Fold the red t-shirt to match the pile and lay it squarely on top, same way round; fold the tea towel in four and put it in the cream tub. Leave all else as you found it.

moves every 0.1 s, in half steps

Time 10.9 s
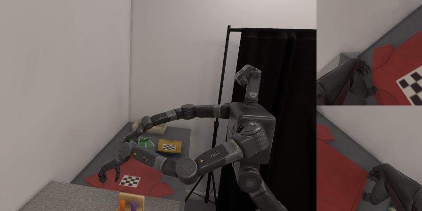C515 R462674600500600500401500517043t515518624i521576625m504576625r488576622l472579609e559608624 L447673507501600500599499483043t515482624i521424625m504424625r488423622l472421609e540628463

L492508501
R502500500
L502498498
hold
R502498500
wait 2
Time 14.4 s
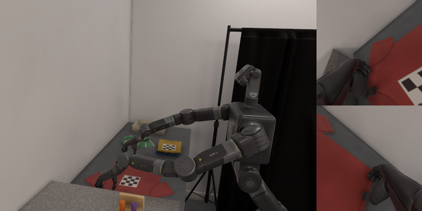C515 R460686601500600500401500517043t515518624i521576625m504576625r488576622l472579609e558615616 L444686505500600500599500483043t515482624i521424625m504424625r488423622l472421609e539630469

hold
R504498497 L504498501
R504500497 L505500503
R504502497 L503502504
L503502504
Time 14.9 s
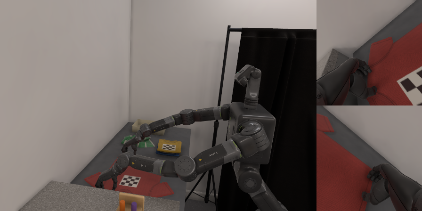C515 R460687600500600500401500517043t515518624i521576625m504576625r488576622l472579609e558615616 L444687506500600500599500483043t515482624i521424625m504424625r488423622l472421609e540630470

hold
R502498500
hold
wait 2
Rt500505500i500495500m500495500r500495500l500495500 Lt500495500i500505500m500505500r500505500l500504500
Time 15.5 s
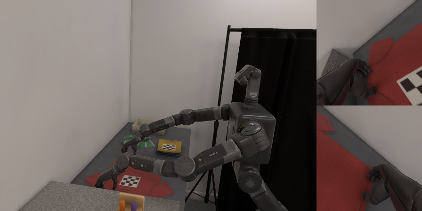C515 R460687600500600500401500517043t515518624i521576625m504576625r488576622l472579609e558615616 L444687506500600500599500483043t515482624i521424625m504424625r488423622l472421609e540630470

hold
Ri500495500m500495500r500495500l500495500 Lt500495500i500505500m500505500r500505500l500504500
Rt500504500i500495500m500495500r500495500l500495500 Lt500496500i500505500m500505500r500505500l500504500
Ri500495500m500495500r500495500l500495500 Lt500496500i500505500m500505500r500505500l500504500
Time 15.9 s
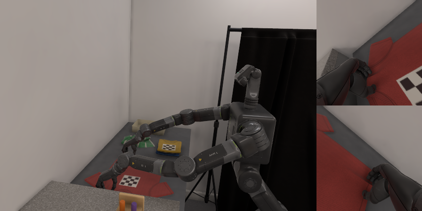C515 R460687600500600500401500517033t515522624i521570625m504570625r488570622l472573609e558615616 L444687506500600500599500483032t515477624i521430625m504430625r488429622l472426609e540630470

Rt500504500i500495500m500495500r500495500l500495500 Li500505500m500505500r500505500l500505500
Rt500504500i500495500m500495500r500495500l500495500 Lt500496500i500505500m500505500r500505500l500505500
Rt500504500i500495500m500495500r500495500l500495500 L502498500t500496500i500505500m500505500r500505500l500505500
Rt500504500i500495500m500495500r500495500l500495500 Lt499496500i500505500m500505500r500505500l500506500
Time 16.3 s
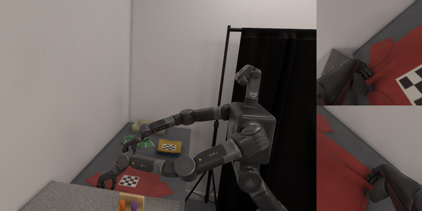C515 R460687600500600500401500517022t515526624i521564625m504564625r488564622l472566609e558615616 L444687506500600500599500483022t516473624i521436625m504436626r488436622l472433609e540630470

Rt499504500i500495500m500495500r500495500l500495500 Lt499496500i500505500m500506500r500505500l500506500
Rt499505500i500495500m500495500r500495500l500495500 Lt500496500i500505500m500506500r500505500l500506500
Rt500505500i500495500m500495500r500494500l500495500 Lt500495500i500505500m500506500r500505500l500506500
Rt500505500i500495500m500495500r500494500l500495500 Lt500495500i500506500m500506500r500505500l500506500
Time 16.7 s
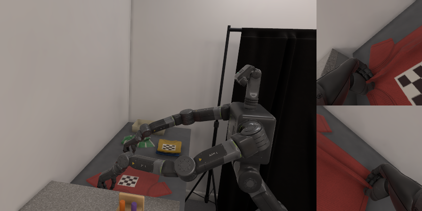C515 R460687600500600500401500517011t515531624i521558626m504557625r488557622l472560609e558615616 L444687506500600500599500483011t515469624i521442626m504443626r488442622l472440609e539630470

Rt500505500i500494500m500495500r500494500l501495500 Lt500495500i500506500m500506500r500505500l500506500
Rt500505500i500494500m500495500r500494500l501495500 Lt500495500i500506500m500506500r500505500l501506500
Rt500506500i500493499m500495500r500494500l500495500 Lt500494500i500506499m500506499r500506500l501506500
Rt500507500i500493498m500495500l500495500 Lt500493499i500507498r500506500l501505500
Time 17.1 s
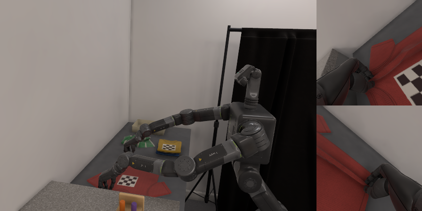C515 R460687600500600500401500517002t515535625i521553626m504552626r488550622l472554609e558615616 L444687506500600500599500483003t515466625i521448626m504449627r488449622l472448610e539630470

Rt500508499m500494499l500495500 Lt500495499i500504499m500503499
Rt500511497i499493498m500497499 Lt502481493i499510496m501507496
Rt502525490i498485494m501493496 Lt503468486i498517492m501510494
Rt504537482i497478490m501489494 Lt505460480i497522490m501513493
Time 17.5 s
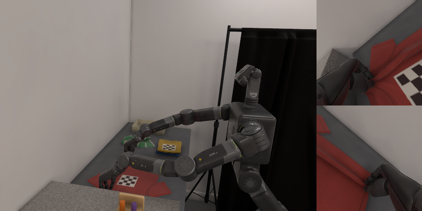C515 R460686600500600500401500517000t515536626i521551626m504550626r488548622l472549609e558615616 L444687506500600500599500483000t515465625i521449626m504450626r488453622l473451610e539630470

Rt505541479i497477489m501488494
Rm501489494
Rm502489494
L502500500
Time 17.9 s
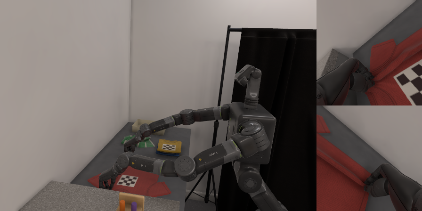C515 R460687600500600500401500517000t515536625i522551626m504549626r488548622l472549609e558615616 L444687506500600500599500483000t515465625i521450625m505449627r488453622l473451610e539630470

hold
hold
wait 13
R502492502 L504492499
R502484502 L502482500
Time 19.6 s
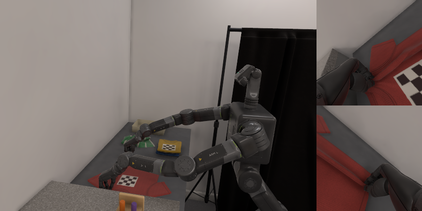C515 R460686600500600500401500517000t515537625i522551626m503549626r488548622l472549609e558615616 L444687506501600500599499483000t515465625i521450625m505449627r488453622l473451610e539630470

R500470502 L502470500
R500460502 L502460500
R502458502 L502456498500500502500
R502458502 L502456500
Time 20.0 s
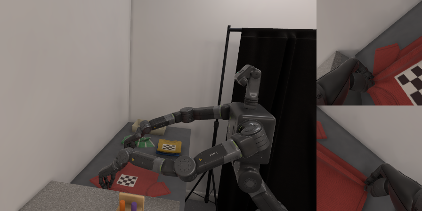C515 R459680601500600500401500517000t515537625i522551626m503549626r488548622l472549609e558612619 L444680506500600500599500483000t515465625i521450625m505449627r488453622l473451610e539629468

R502458500501500504500 L502456500501500504500
R504458499501500506500 L502456500501500506500
R504458501501500506500 L504458499501500506500
R504456499501500506500 L504458499501500506500
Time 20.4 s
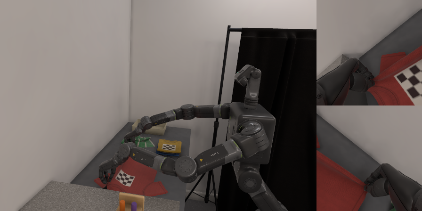C515 R459672601496600501401496517000t515537625i522551626m503549626r488548622l472549609e559608623 L444672506497600501599503483000t515465625i521450625m505449627r488453622l473451610e539628464

R504456499501500506500 L504458499501500508500
R504458499501500508500 L504458499501500508500
R504464499501500506500 L504464499501500506500
R504468499501500504500 L502468500501500504500
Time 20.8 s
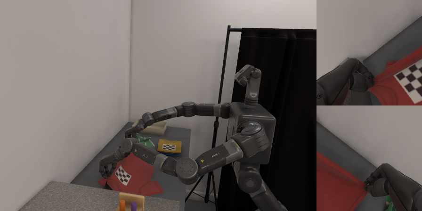C515 R460664601492600502402492517000t515537625i522551626m503549626r488548622l472549609e560604627 L444664506492600501598508484000t515465625i521450625m505449627r488453622l473451610e539627461

R502474500501500504500 L502474502501500504500
R502482500 L502482500
R502488500 L504490499
L502494500
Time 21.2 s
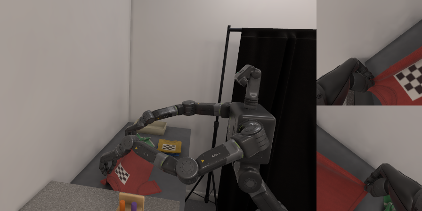C515 R460660601490599502402490517000t515537625i522551626m503549626r488548622l472549609e561602628 L444660506490599501598510484000t515464625i521450626m505449627r488453622l473451610e539627460

hold
hold
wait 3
L504494499
R502486500500500502500 L504486499500500502500e497492494
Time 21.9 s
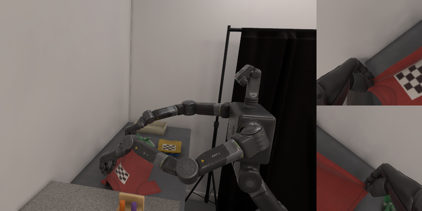C515 R459660601490599502402490517000t515537625i522551626m503549626r488548622l472549609e561602628 L444660506490599501598510484000t515464625i521450626m505449627r488453622l473451610e539627460

R504474499 L502474500
R502456502501500504500 L502458500501500504500
R502448500501500504500 L502448500501500504500
R500442500501500504500 L500442500501500504500
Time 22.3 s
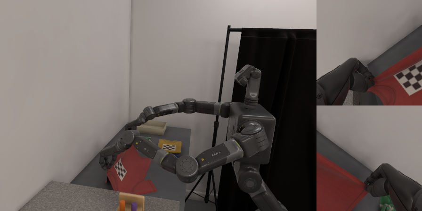C515 R459651601487599502402487517000t515537625i522551626m503549626r488548622l472549609e561599630 L443651506487599502598513484000t515464625i521450626m505449627r488453622l473451610e538624459

R500444500501500504500 L498442500501500504500
R498442502501500504500 L498442500501500506500
R498444502501500504500 L498442500
R496442501501498506500 L498442500501500504500
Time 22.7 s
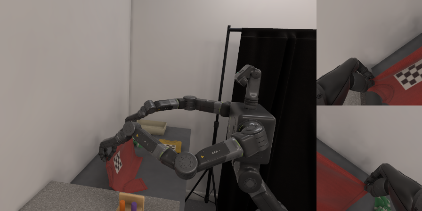C515 R458640601484599503403484516000t515537625i522551626m503549626r488548622l472549609e562594631 L442640506484599502597516484000t515464625i521450626m505449627r488453622l473451610e537620458

R496444501 L496444503501500504500
R496442501501500504500 L496442503501500506500
R496442501501500504500 L496442501501500506500
R496444501501500506500 L496444501
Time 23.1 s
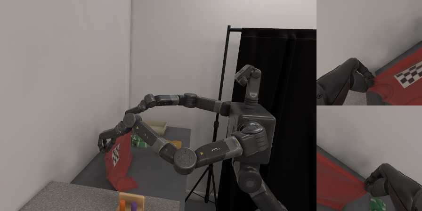C515 R457628602481598503403481516000t515537625i522551626m503549626r488548622l472549609e562589631 L441628506481598503597519484000t515464625i521450626m505449627r488453622l473451610e535615459

R496442501501500506500 L494444501501500504500
R494444501501500506500 L494444501501500506500
R492444501501500506500 L494442499501500506500
R492446501501500506500 L492444501501500506500
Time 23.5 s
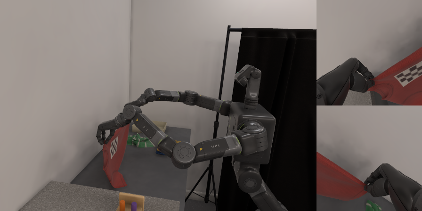C515 R455617602477597504404477516000t515537625i522551626m503549626r488548622l472549609e561584630 L439617506478597504596523484000t515464625i521450626m505449627r488453622l473451610e533609461

R490444502501500506500 L490444502501500506500e492464510
R489444504501500506500 L488446502501500506500
R488444502501500506500 L486446503501500506500
R486446503501500506500 L487446505501500508500
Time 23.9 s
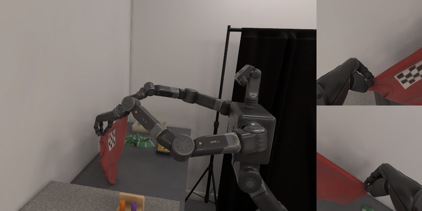C515 R452606602473596504405473515000t515537625i522551626m503549626r488548622l472549609e561580627 L436606507474596504595526484000t515464625i521450626m505449627r488453622l473451610e532602463

R484446503501500506500 L486446503501500508500
R486452503501500506500 L486450503501500506500
R490460502 L488458502501500504500
R493470503501502504500 L492468501501500504500
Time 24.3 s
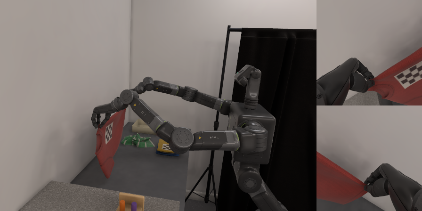C515 R448597603471595505406470515000t515537625i522551626m503549626r488548622l472549609e559576623 L432597508470595505594530485000t515464625i521450626m505449627r488453622l473451610e531595467

R494476501 L496476501
L500488500
hold
L502498500
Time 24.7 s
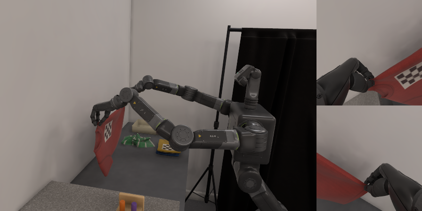C515 R447595603470595505406469516000t515537625i522551626m503549626r488548622l472549609e558575621 L432595508470595505594531485000t515464625i521450626m505449627r488453622l473451610e530593468

hold
hold
hold
hold
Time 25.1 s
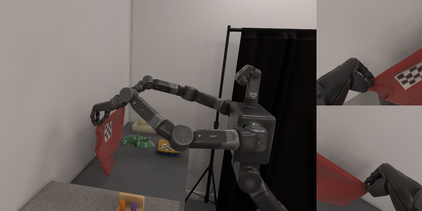C515 R447595603470595505406469516000t515537625i522551626m503549626r488548622l472549609e558575621 L431595508470595505594531485000t515464625i521450626m505449627r488453622l473451610e530593468

hold
hold
hold
hold
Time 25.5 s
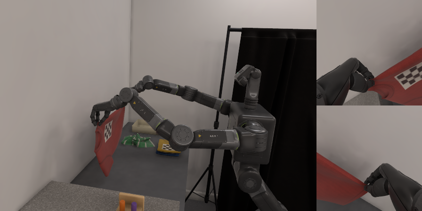C515 R447595603470595505406469516000t515537625i522551626m503549626r488548622l472549609e558575621 L431595508470595505594531485000t515464625i521450626m505449627r488453622l473451610e530593468

hold
hold
hold
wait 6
R512502498 L512502498
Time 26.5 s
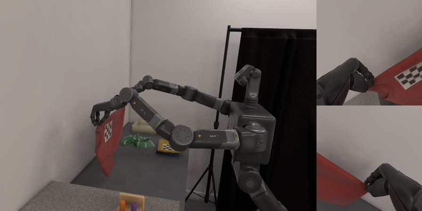C515 R447595603470595505406469516000t515537625i522551626m503549626r488548622l472549609e558575621 L431595508470595505594531485000t515464625i521450626m505449627r488453622l473451610e530593468

R522508496 L522508496
R534516496500500498500 L533516494500500498500
R542520494499500496500 L542522494499500496500
R544524494499500496500 L543526492499500496500
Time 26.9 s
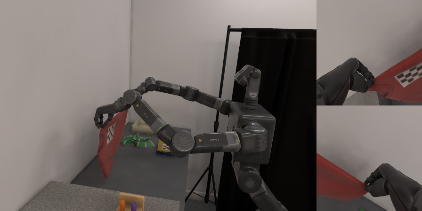C515 R453598602471595505406470516000t515537625i522551626m503549626r488548622l472549609e562576628 L437599507471596505594530485000t515464625i521450626m505449627r488453622l473451610e531599463

R541526492499498496500 L541526492499500496500
R539528493499498496500 L539526493499500496500
R539530493499500494500 L537528493499500494500
R537532493499500494500 L537530493499502494500
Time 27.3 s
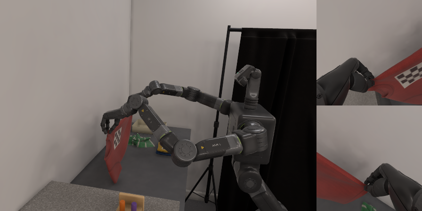C515 R461605601473596505405473516000t515537625i522551626m503549626r488548622l472549609e566578634 L445605506473596504595527485000t515464625i521450626m505449627r488453622l473451610e533606457

R537530493499500494500 L537530493e511522471
R537530493 L537532493499500496500
R537532493499500496500 L537532493499500494500
R535536493499500494500 L535534493499500494500
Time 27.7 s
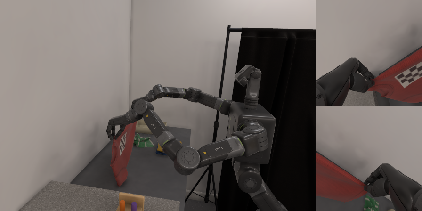C515 R469612599476597504404476516000t515537625i522551626m503549626r488548622l472549609e569581639 L453612504476597503596524484000t515464625i521450626m505449627r488453622l473451610e536611451

R534534496499500494500 L533534494499500494500
R534534496499500496500 L533536494
R535534493499500496500 L535534493499500496500
R535534493499500494500 L535534493499500494500
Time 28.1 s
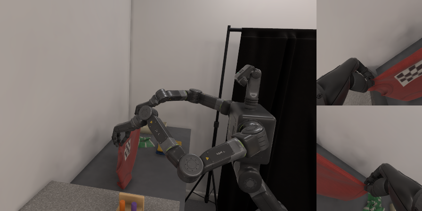C515 R476620598479598504404479516000t515537625i522551626m503549626r488548622l472549609e572584642 L460620503479598503596521484000t515464625i521450626m505449627r488453622l473451610e539617447

R533534494499500494500 L533534492
R533536494 L533536494499500496500
R533536494499500496500 L533536494499500496500
R535536493499500494500 L535534493499500494500
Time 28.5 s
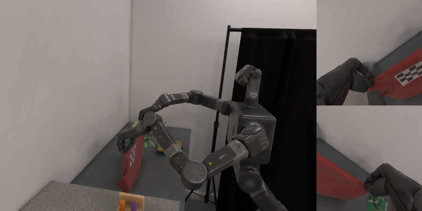C515 R481627597482598503403482516000t515537625i522551626m503549626r488548622l472549609e574587645 L466627502482598502597518484000t515464625i521450626m505449627r488453622l473451610e543622443

R535534493499500494500 L535534493499500494500
R535534493499500494500 L535534493499500494500
R535534493 L535534493
R533532494499500496500 L533534494499500496500
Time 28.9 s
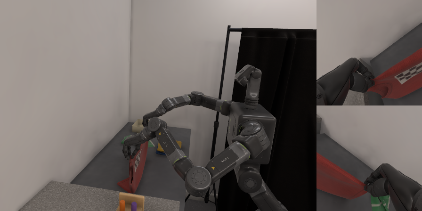C515 R489635596486599502402486516000t515537625i522551626m503549626r488548622l472549609e576589648 L474635501486599502598514484000t515464625i521450626m505449627r488453622l473451610e547626439

R535534493499500494500 L535534493499500494500
R535534493 L535534493
R536534495499500496500 L535534493499500494500
R536532495499500494500 L535532493
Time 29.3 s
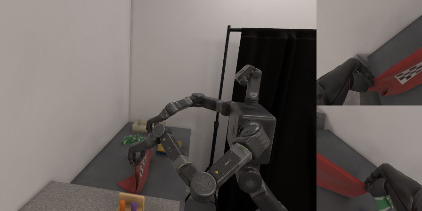C515 R496642595489599502402489516000t515537625i522551626m503549626r488548622l472549609e579592650 L480642500489599501598512484000t515464625i521450626m505449627r488453622l473451610e551630436

R535534493 L536532495501502496500e519508480
R535534493499500496500 L535534493501502494500
R535534493499500494500 L535534493499500494500
R535532493 L533534494499500494500
